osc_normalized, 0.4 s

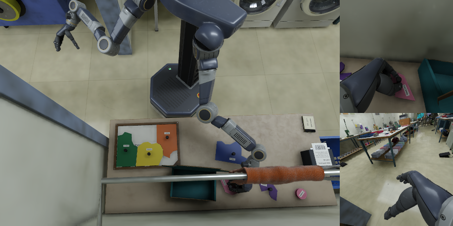R 499 -462 101, 44 55 -71, 78 -62 0, 96, tips 15 -12 123, 21 106 124, 4 106 125, -13 107 122, -28 104 102. L 398 737 26, 60 -29 -74, -43 -90 0, 5, tips 15 -30 124, 16 -56 126, 7 -44 70, -10 -40 62, -21 -39 56. Base. Camera 593 498 1133, -22 -22 -95, -71 70 0

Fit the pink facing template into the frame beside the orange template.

[0.000, 0.000, 0.000, 0.000, 0.000, 0.000, -1.00, 0.000, 0.000, 0.000, 0.000, 0.000, 0.000, 0.000, 0.000, 0.000, 0.000, 0.000, 0.000, 0.000, 0.000, 0.000, -0.263, -0.115, 0.248, 0.008, -0.006, 0.223, 1.00, 0.000, 0.000, 0.000, 0.000, 0.000, 0.000, 0.000, 0.000, -0.016, 0.001, 0.000, -0.010, -0.003, -0.005, -0.010, 0.000, 0.000, 0.000]
